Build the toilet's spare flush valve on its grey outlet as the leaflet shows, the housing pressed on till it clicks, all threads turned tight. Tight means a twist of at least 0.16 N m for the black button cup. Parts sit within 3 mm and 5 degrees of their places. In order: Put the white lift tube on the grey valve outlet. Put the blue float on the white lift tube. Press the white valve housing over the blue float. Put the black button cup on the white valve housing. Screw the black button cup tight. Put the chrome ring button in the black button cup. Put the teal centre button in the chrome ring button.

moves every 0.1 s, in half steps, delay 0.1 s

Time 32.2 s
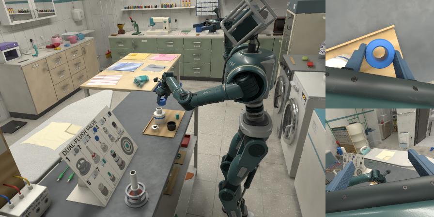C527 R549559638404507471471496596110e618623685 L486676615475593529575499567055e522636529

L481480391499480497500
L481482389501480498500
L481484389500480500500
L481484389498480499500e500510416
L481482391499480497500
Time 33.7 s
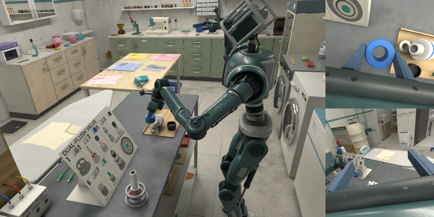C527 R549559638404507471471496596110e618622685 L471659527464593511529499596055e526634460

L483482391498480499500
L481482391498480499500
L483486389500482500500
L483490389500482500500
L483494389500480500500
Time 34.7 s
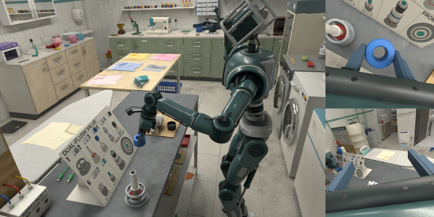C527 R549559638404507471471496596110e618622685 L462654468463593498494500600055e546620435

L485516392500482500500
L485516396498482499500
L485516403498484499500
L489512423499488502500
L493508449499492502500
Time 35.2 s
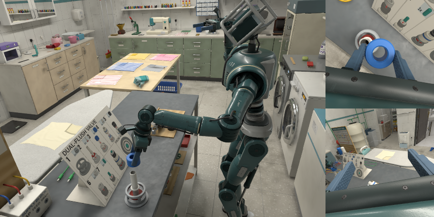C527 R549559638404507471471496596110e618622685 L457658439465593492478500598055e550617432

L496504473
hold
hold
hold
hold
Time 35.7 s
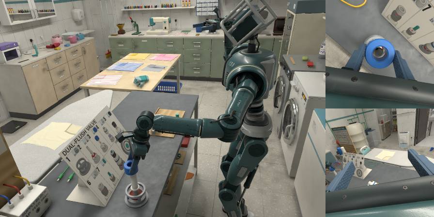C527 R549559638404507471471496596110e618622685 L456659432464593490475500597055e550617432

hold
hold
L501500503
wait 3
L503510499498498499500
L505522497
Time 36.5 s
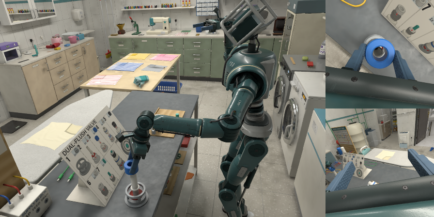C527 R549559638404507471471496596110e618622685 L456659433464593490475500597055e550617432

L504534499498500499500
L503540499
L500550500
L500560500
L500562500
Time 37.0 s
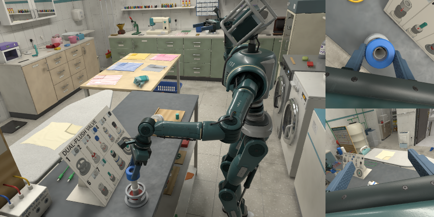C527 R549559638404507471471496596110e618622685 L457668432465593489474502597055e551618432

L500556500
L500542500
L500526500
L500512500
L500504500
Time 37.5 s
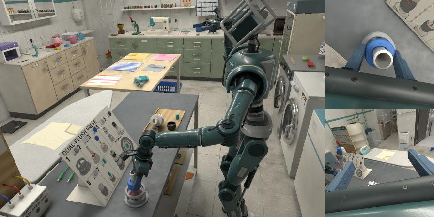C527 R549559638404507471471496596110e618622685 L457681432465593489474501597055e551622433

hold
hold
L500500500500500500523
hold
hold
hold
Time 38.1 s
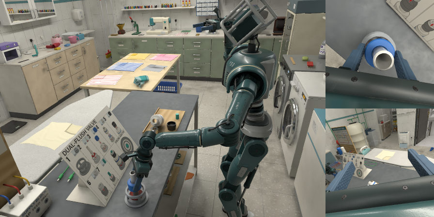C527 R549559638404507471471496596110e618622685 L457682432465593489474502597064e550622433

hold
hold
L500488500
L500466500
L502436507500498500500
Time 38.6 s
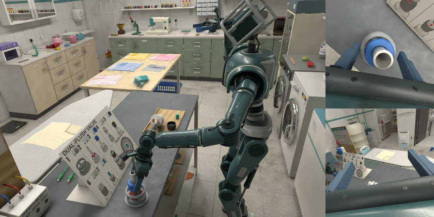C527 R549559638404507471471496596110e618622685 L457680432465593489474502597078e551622433

L505414518501496496500
L506414540503490490518
L511436571507482483500
L515466595510478476500
L518490607511474474500
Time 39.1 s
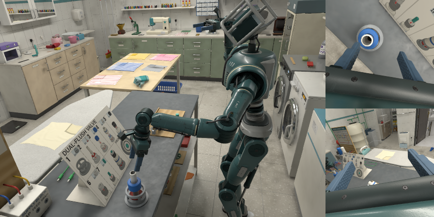C527 R549559638404507471471496596110e618622685 L459661444474596489465501594078e547619434

L519506611512474475500
L519510611512474475500
L519510611514474475500
L517510611516474478500e457512547
L517508611518474478500e464496539
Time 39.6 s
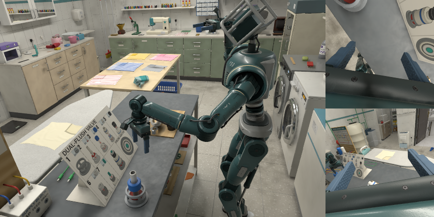C527 R549559638404507471471496596110e619622685 L464662473498600497443501582096e534626447

L517506611518474478500e467488536
L516508612519472481500e470490534
L515510614521472481500e474500536
L515510614523474482500
L515512614522474484500
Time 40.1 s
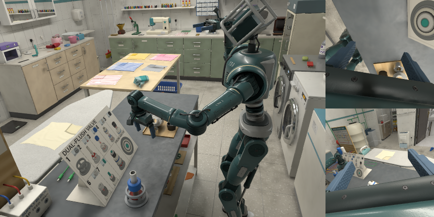C527 R549560638404507471471496596110e618622685 L469665503515598516424501565096e525625457

L513516616524472485500
L513520616526472485500
L513524616525472487500
L513526616525474487500
L510528612525474489500
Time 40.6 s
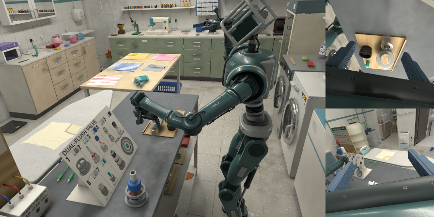C527 R549559638404507471471496596110e619622685 L472670534520589541410500544096e522633468

L510530606524474491500
L509528589521478492500
L506522565516484495500
L502514539511490499500
L499506516
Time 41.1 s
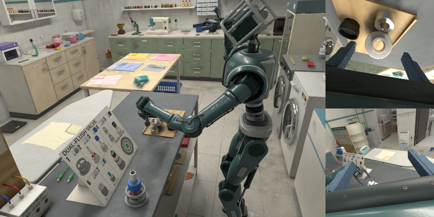C527 R549559638404507471471496596110e619622685 L475677558517578560403501526096e523642478

hold
L501500498500500500500
L501500498
L503504505
L505512516
L510524528
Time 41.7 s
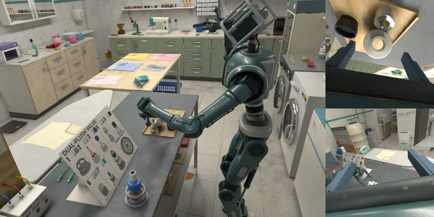C527 R549559638404507471471496596110e618622685 L475678560516577561403500525096e523643478

L513532538
L514534540
L512532535
L508530528
L506526521
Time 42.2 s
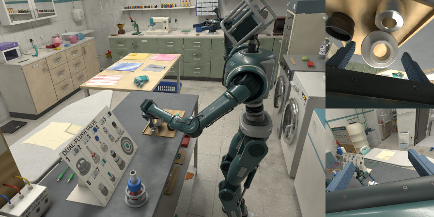C527 R549559638404507471471496596110e619622685 L478686569516577561403500525096e524647484

L504518514
L502508507
hold
hold
L500500500500500500460
L500500500500500500460
